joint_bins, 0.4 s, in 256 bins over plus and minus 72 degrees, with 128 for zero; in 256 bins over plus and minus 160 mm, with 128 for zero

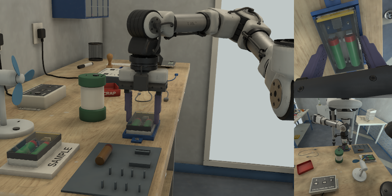R joints 82 108 -76 130 -67 89 -38, 577 -76 34, 0 0 -100, -100 3 0, 57. Torso joints 531. Camera 468 712 291, 12 -96 -25, -99 -13 3

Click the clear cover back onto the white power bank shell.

128 128 128 128 128 128 128 168 128
